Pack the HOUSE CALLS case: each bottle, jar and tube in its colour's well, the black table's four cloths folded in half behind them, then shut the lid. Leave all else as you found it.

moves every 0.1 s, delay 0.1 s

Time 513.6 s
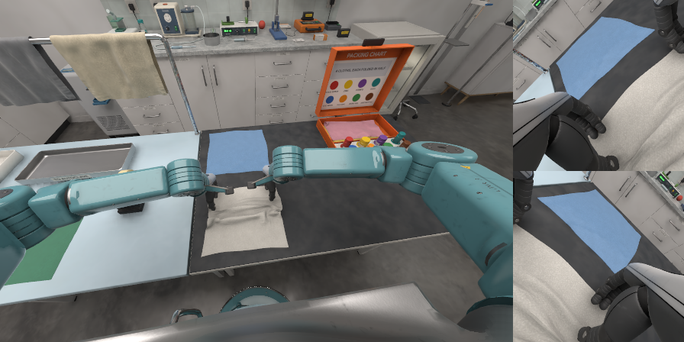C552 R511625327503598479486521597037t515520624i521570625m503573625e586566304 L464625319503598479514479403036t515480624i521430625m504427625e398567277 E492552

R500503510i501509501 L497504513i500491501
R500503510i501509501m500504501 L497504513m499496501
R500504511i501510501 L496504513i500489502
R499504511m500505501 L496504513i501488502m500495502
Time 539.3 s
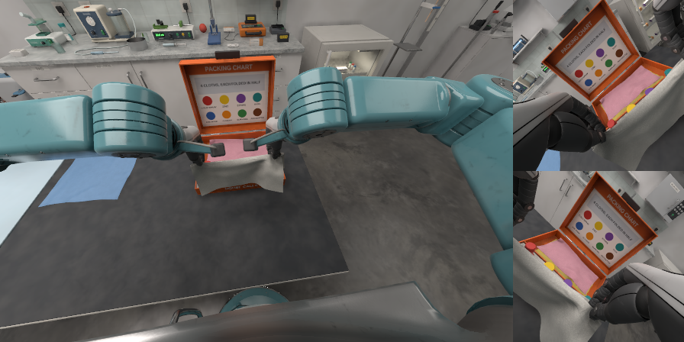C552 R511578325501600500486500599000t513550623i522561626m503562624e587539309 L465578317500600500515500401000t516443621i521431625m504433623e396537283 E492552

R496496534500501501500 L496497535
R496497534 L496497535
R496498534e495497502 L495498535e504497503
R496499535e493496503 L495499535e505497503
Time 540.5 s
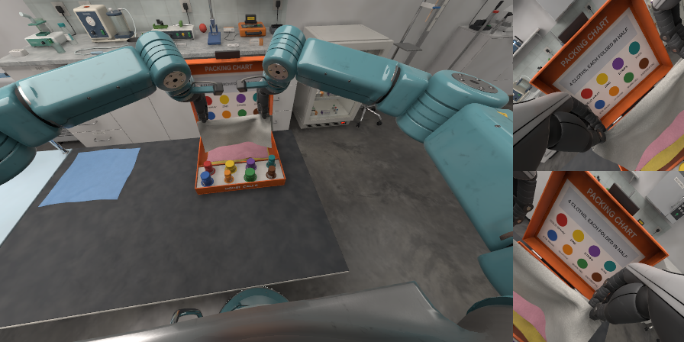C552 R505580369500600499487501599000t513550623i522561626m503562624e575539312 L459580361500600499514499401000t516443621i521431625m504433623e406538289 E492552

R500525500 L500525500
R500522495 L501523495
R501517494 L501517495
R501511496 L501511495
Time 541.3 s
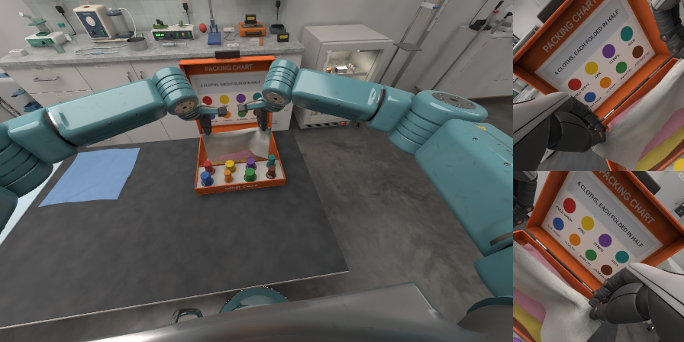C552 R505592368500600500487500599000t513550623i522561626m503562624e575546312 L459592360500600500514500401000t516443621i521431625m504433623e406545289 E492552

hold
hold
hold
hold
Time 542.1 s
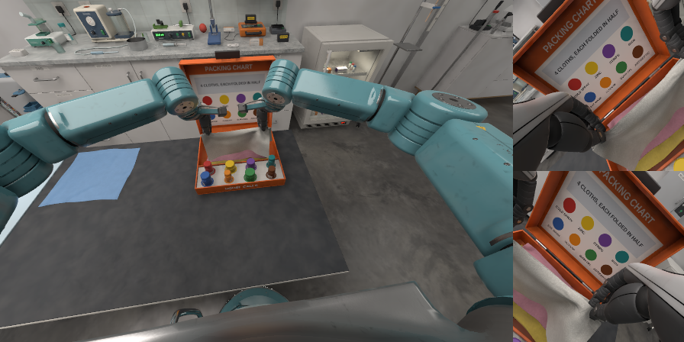C552 R505592368500600500487500599000t513550623i522561626m503562624e575546312 L459592360500600500514500401000t516443621i521431625m504433623e406545289 E492552

hold
hold
hold
hold
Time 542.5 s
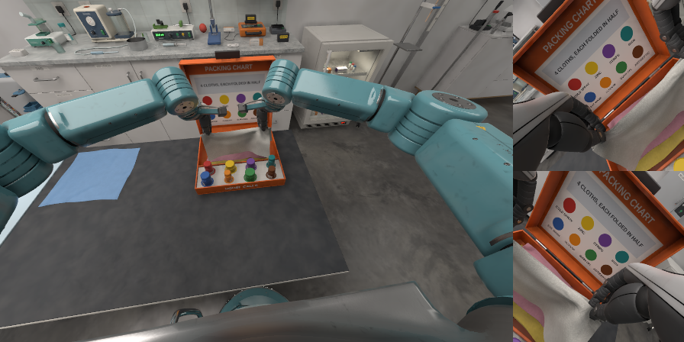C552 R505592368500600500487500599000t513550623i522561626m503562624e575546312 L459592360500600500514500401000t516443621i521431625m504433623e406545289 E492552

hold
hold
hold
hold
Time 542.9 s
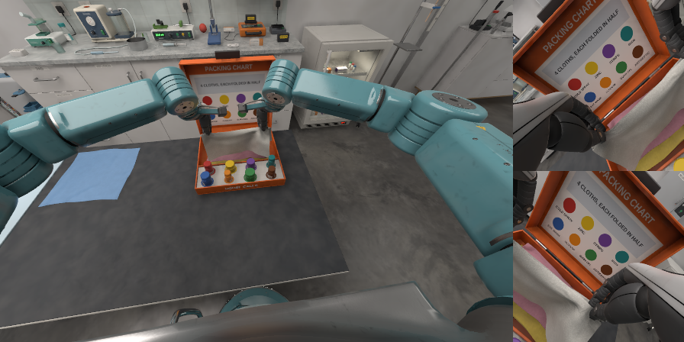C552 R505592368500600500487500599000t513550623i522561626m503562624e575546312 L459592360500600500514500401000t516443621i521431625m504433623e406545289 E492552

hold
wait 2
R500500499 L500500499
R501500497499500500500 L500500497499501500500
R501500494497500499500 L501500494497501500500
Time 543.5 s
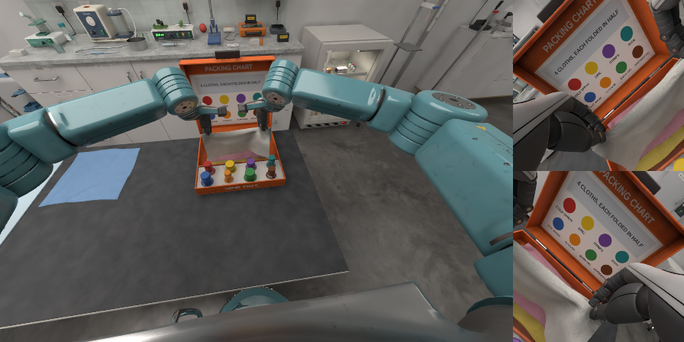C552 R505592368500600500486500599000t513550623i522561626m503562624e575546312 L459592360500600500514500401000t516443621i521431625m504433623e406545289 E492552

R501501492495500499500 L501500492495500499500
R502501489494500499500e501495500 L502500489494500499500
R502501487493500499500 L502501486493500499500
R503502485492500499500 L502502484492500499500
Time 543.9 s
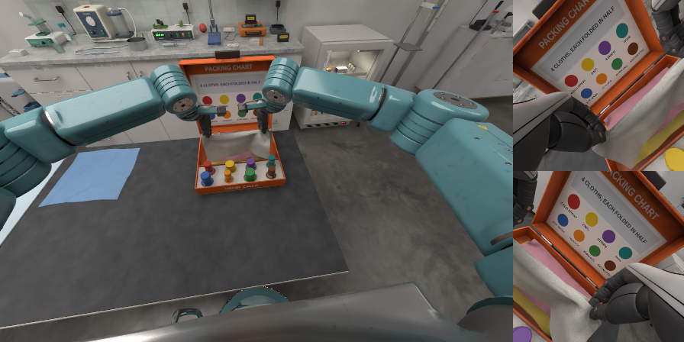C552 R506592364501600494486506599000t513550623i522561626m503562624e575545312 L460592356501600494513494401000t516443621i521431625m504433623e406545288 E492552

R502504484491500499500 L502504484492500499500e499498500
R502506486492500499500 L502505486492500499500e499498500
R502507489493500499500 L502507489492500499500e500499500
R501510496 L500510496496500499500e501504500
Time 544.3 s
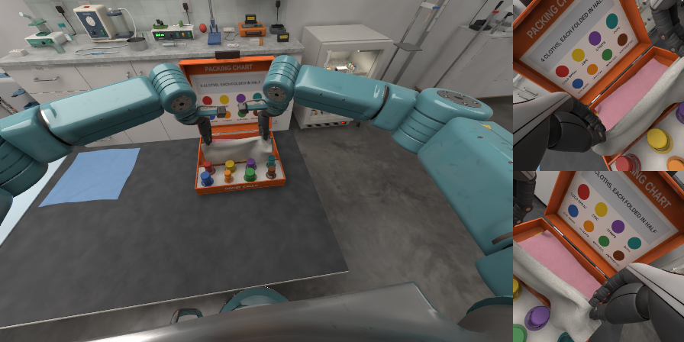C552 R506593358502598482487518597000t513550623i522561626m503562624e576545312 L461593350502598483513482402000t516443621i521431625m504433623e405544288 E492552

R500512504501500500500 L500512504501500500500
R499512509503499500500 L498512509504500501500
R498510511504500500500 L499511511504500501500
R498509512505500501500 L498509513504500501500
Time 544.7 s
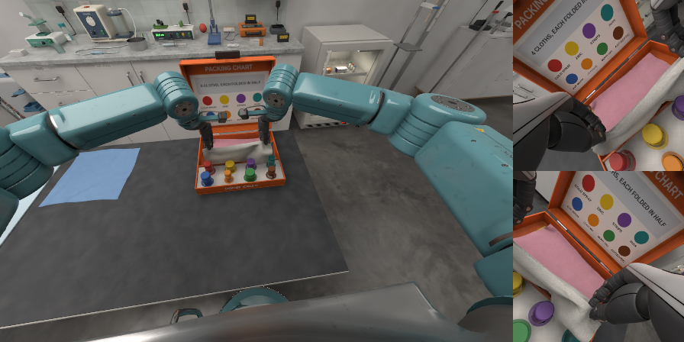C552 R507598358503598481486519597000t513550623i522561626m503562624e575547312 L461598350502598482513481403000t516443621i521431625m504433623e406546288 E492552

R498508513505500501500 L498508514505500500500
R499507514505500501500 L498507514505500500500
R498507514505500501500 L498507514505500501500
R498507514505500501500 L498506514505500501500
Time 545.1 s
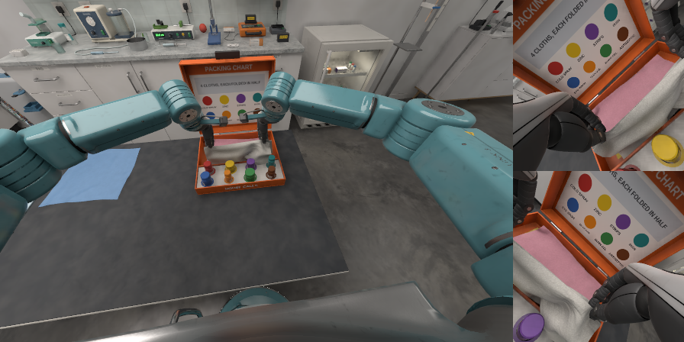C552 R506601364502599488486513598000t513550623i522561626m503562624e574549312 L460602356502599488513487402000t516443621i521431625m504433623e407548289 E492552

R498507514504500500500 L498507513504500501500
R498507514504500500500 L498508513504500500500
R498507514505500501500 L498508514505500500500
R499508513505500501500 L499507514505500501500
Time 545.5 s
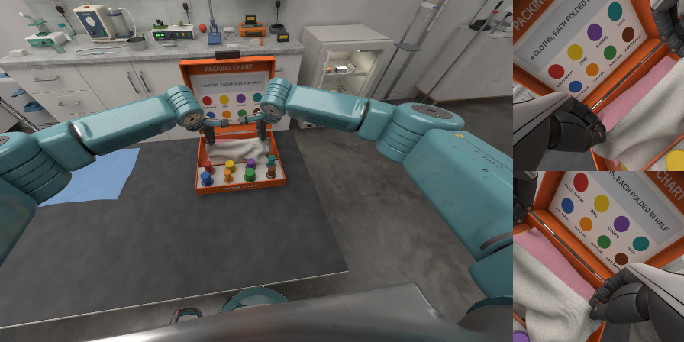C552 R505605370501600494486506599000t513550623i522561626m503562624e571551312 L459605362501600494513494401000t516443621i521431625m504433623e409550289 E492552

R499508513505500501500 L499507513505500501500
R498508513505500501500 L498508513505500501500
R497508513504500500500 L498508513505500500500
R498508514504500500500 L498508513505500500500
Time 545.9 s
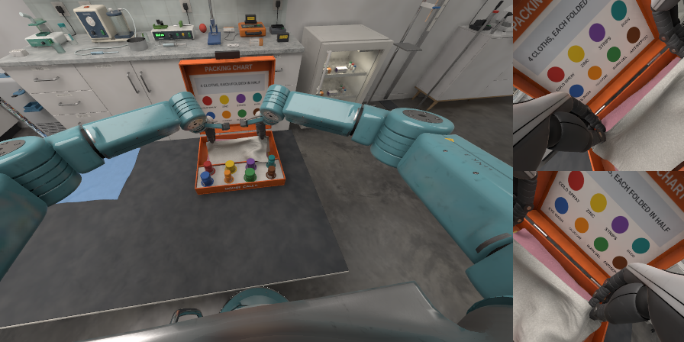C552 R504608376500600501486499599000t513550623i522561626m503562624e569554311 L458608368500600501513501401000t516443621i521431625m504433623e411553290 E492552

R498508513505500501500e494502500 L498508513505500501500
R499509513506500501500 L498509513505500501500
R499508512506500501500 L499509512505500500500
R499508510505500501500 L499508510505500500500
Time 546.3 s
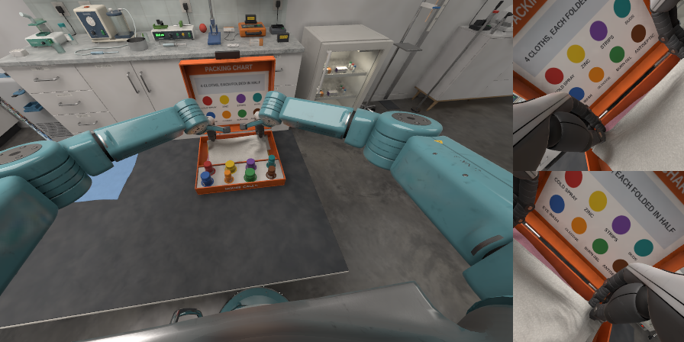C552 R503611382499600507486493599000t513550623i522561626m503562624e566555311 L457611374499600507513508401000t516443620i521431625m504433623e414555290 E492552

R499506508504500501500 L499506508504500501500e503501501
R499505504 L499505505503500501500
R500504503502500500500 L500503503502500500500
hold
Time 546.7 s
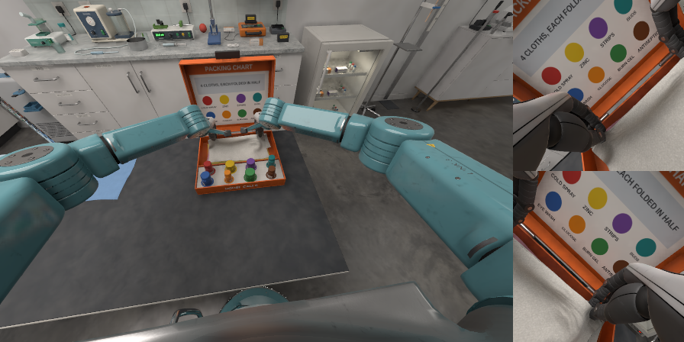C552 R503614386498599513486487598000t513550623i522561626m503562624e565557311 L457614378498599513513513402000t516443620i521431625m504433623e416556291 E492552

hold
L500500500
R500500500
hold
R499498499 L499498499
R499495497499500500500 L499495497499500500500
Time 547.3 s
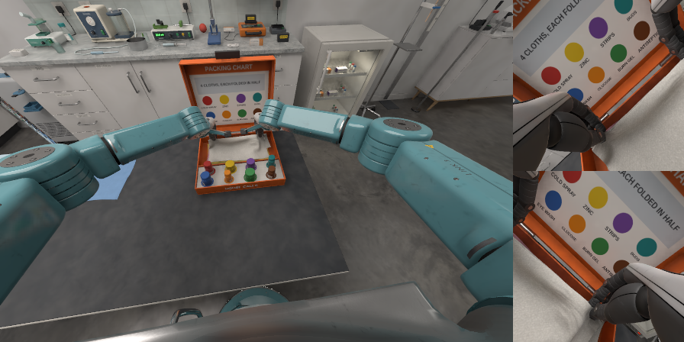C552 R503615386498599514486486598000t513550623i522561626m503562624e565558311 L457614378498599514513514402000t516443620i521431625m504433623e416557290 E492552

R499490494498500500500 L498491494498500500500
R499486491497501500500 L498487492497500500500
R499481488496501499500 L499482489496500499500
R500477486496500499500 L500478486496500499500
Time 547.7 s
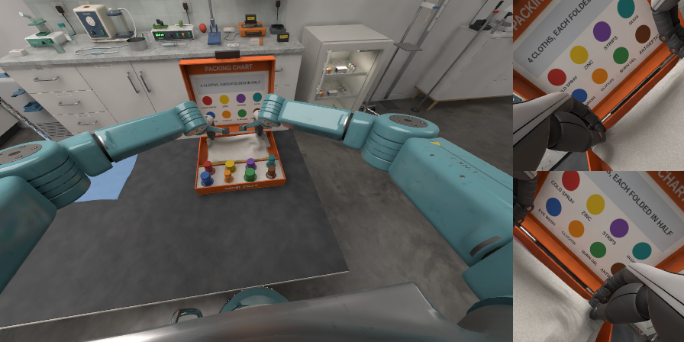C552 R502610383498599511487489599000t513550623i522561626m503562624e566556311 L456610375498599511513511401000t516443620i521431625m504433623e413555290 E492552

R501475485496500500500e509484502 L500475485496500500500
R502475485496500500500 L502474485496500500500
R502475486496500499500 L502474485495500499500
R502475486495500499500 L502475485495500499500
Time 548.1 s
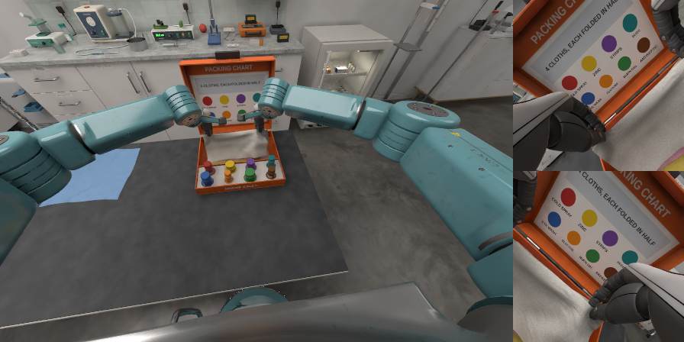C552 R503600377499600505487495599000t513550623i522561626m503562624e570550312 L457600369499600505513505401000t516443620i521431625m504433623e409550289 E492552

R501474486496500499500 L502475486
R502473485497500500500 L502474486497500500500e494483499
R502472485498500500500 L502472485
R502472486 L502471485
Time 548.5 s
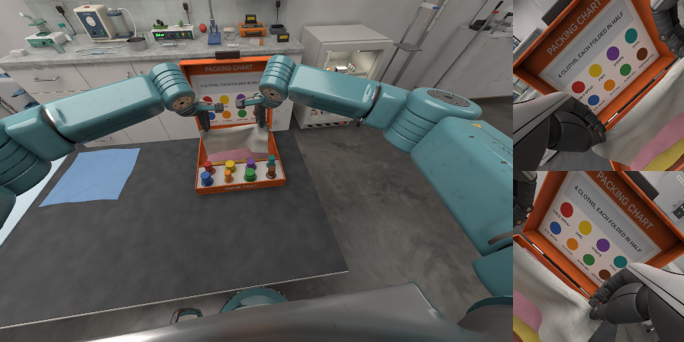C552 R504589370500600501487499599000t513550623i522561626m503562624e573545312 L458589362500600501513501401000t516443621i521431625m504433623e406544289 E492552

R502476484 L502476484
R503481482 L502481483
R503488479e511491498 L503488479
R503493476 L504493475
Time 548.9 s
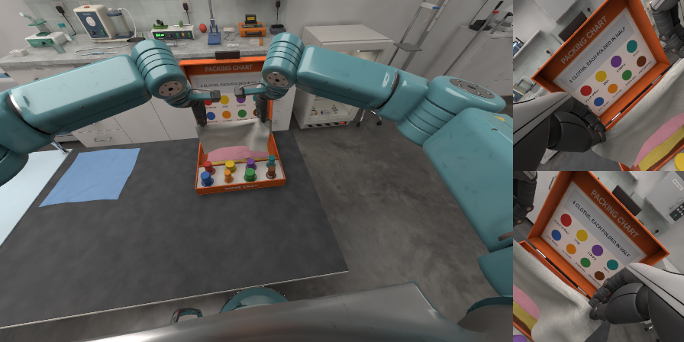C552 R504579363500600500487500599000t513550623i522561626m503562624e576541312 L459579355500600500513500401000t516443620i521431625m504433623e403539287 E492552

R504496472 L504496472
R504497469 L504497470e490496494
R504499469 L504499469
R504500470 L504501470
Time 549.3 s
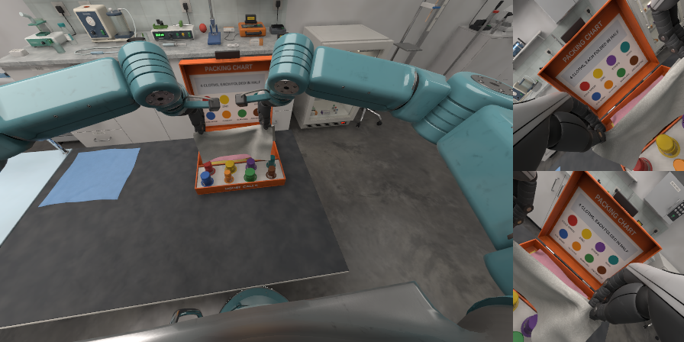C552 R506577351500600501487499599000t513550623i522561626m503562624e581539311 L460577343500600501513501401000t516443620i521431625m504433623e399537285 E492552

R504503471 L504504471
R504506473 L504506473
R503508477e505501498 L503507477
R502507481 L502507482
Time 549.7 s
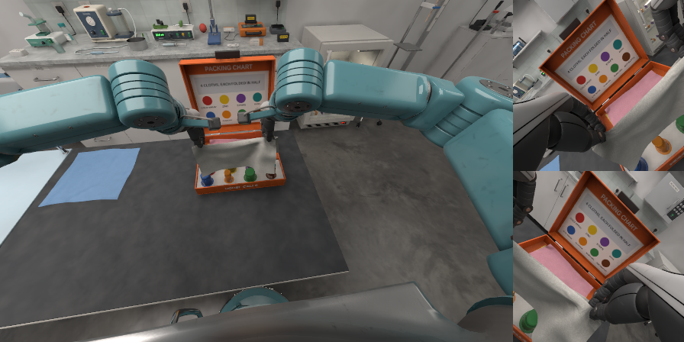C552 R508579339500600501487499599000t513550623i522561626m503562624e584540310 L462579331500600501513501401000t516443620i521431625m504433623e396538283 E492552

R501505488 L501505487
R501504493 L501503492
R501502497 L501502497
hold
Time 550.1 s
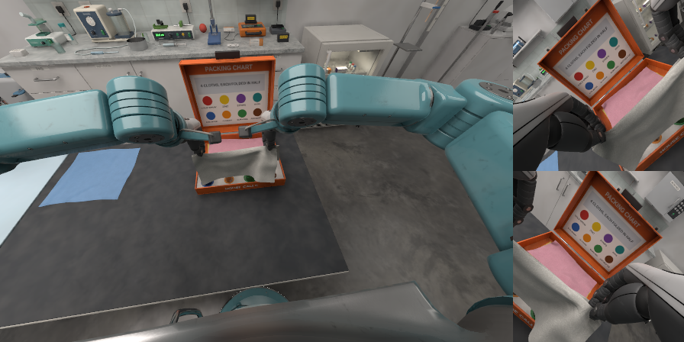C552 R508581334500600500487500599000t513550623i522561626m503562624e585541309 L463581326500600500513500401000t516443620i521431625m504433623e395540282 E492552

hold
hold
hold
hold
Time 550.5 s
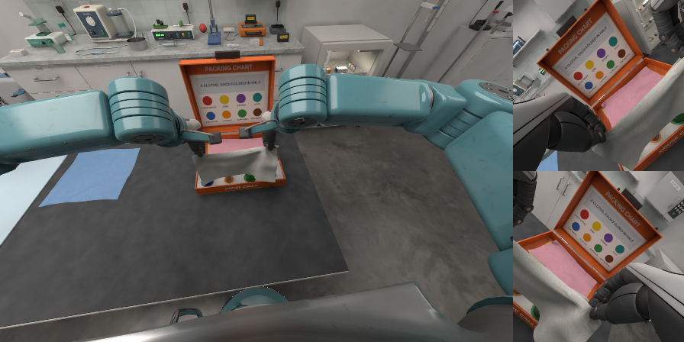C552 R508581334500600500487500599000t513550623i522561626m503562624e585541309 L463581326500600500513500401000t516443620i521431625m504433623e395540282 E492552

hold
hold
hold
hold
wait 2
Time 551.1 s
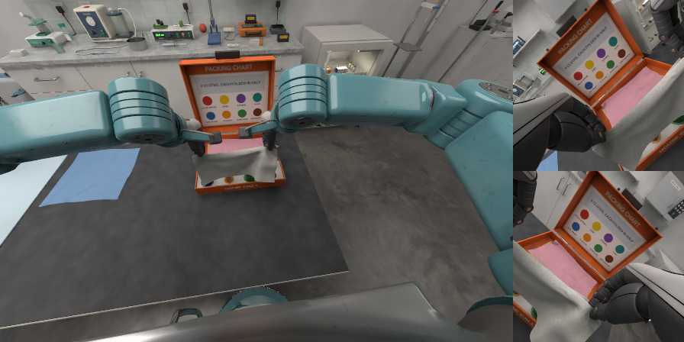C552 R508581334500600500487500599000t513550623i522561626m503562624e585541309 L463581326500600500513500401000t516443620i521431625m504433623e395540282 E492552

hold
R500500498 L500500498
R501501496499500500500 L501501496499500500500
R501502493498500500500 L501502493498499500500
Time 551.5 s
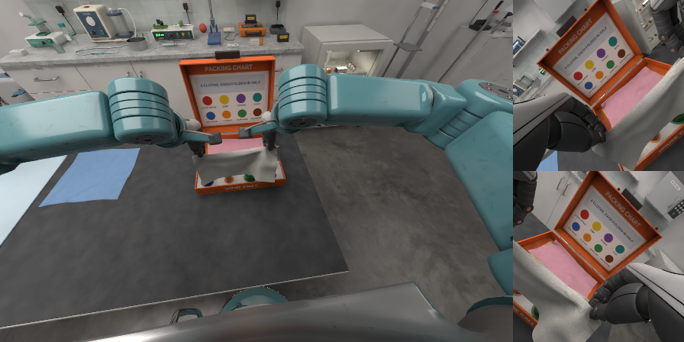C552 R508581333500600500487500599000t513550623i522561626m503562624e585541309 L463581325500600500513500401000t516443620i521431625m504433623e395540282 E492552

R502503491497500499500 L502503490497499500500
R502505487495500499500 L502505486496500499500
R503506484494500499500 L503506484495500499500e500500500
R503507482494500499500 L503506483494500499500e500499500
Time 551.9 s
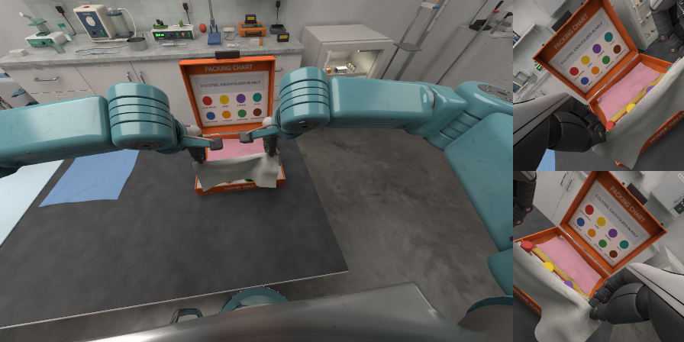C552 R509583329501600494487506599000t513550623i522561626m503562624e585541309 L463583320501600495514495401000t516443621i521431625m504433623e395540282 E492552

R503507482495500499500 L503507483494500499500
R502508483495500499500 L502508483494500499500
R502508483495500499500 L502508483495500500500
R503508482495500500500 L503508482496500500500
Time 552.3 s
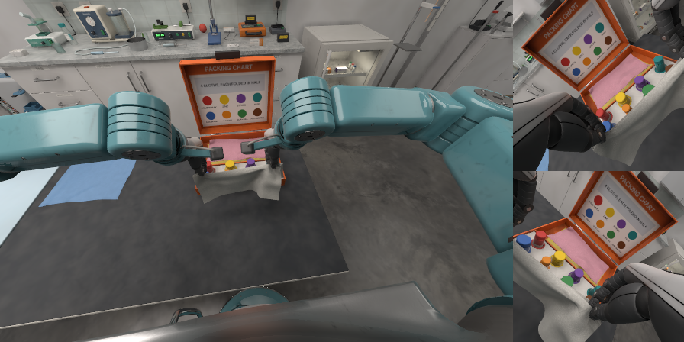C552 R511586321502599487487513598000t513550623i522561625m503562624e586543309 L465586313502599487514487402000t516443621i521431625m504433623e395541282 E492552

R503508482496500500500 L503508481496500500500
R503508482496500499500 L502509481496500499500
R502509482496500499500 L502509482496500499500
R502510483497500499500 L502510483496500500500
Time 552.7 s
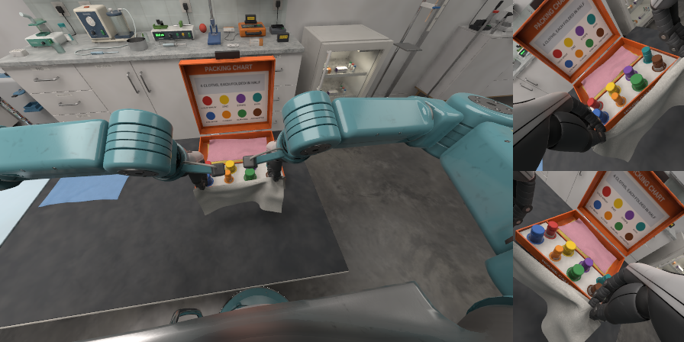C552 R512589313503598481487519597000t513550623i522561625m503562624e586546309 L466589305503598482514481403000t516443621i521431625m504433623e395544282 E492552

R502511484497500500500e500503499 L503510484496500500500
R502512485497500500500 L502511486497500500500
R502512487497500500500 L502513487498500500500
R502515488 L502515489
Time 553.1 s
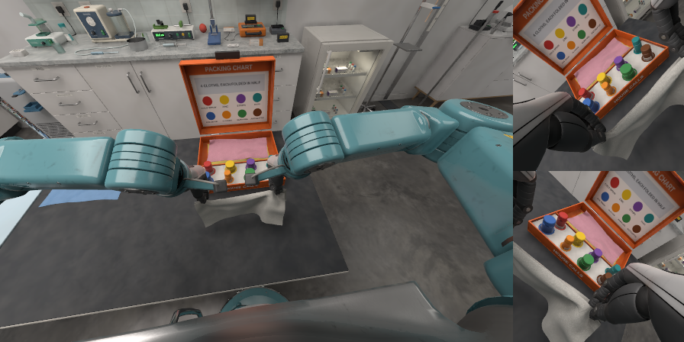C552 R513594306503597477487523596000t513550623i522561625m503562624e586548308 L467594298503597477514477404000t516443621i521431625m504433623e395547282 E492552

R501517491 L501517491
R500517498501500500500 L500517498501500500500
R499516505503499500500 L499516505503500500500
R499516511505500500500 L498516511504500500500e498505498
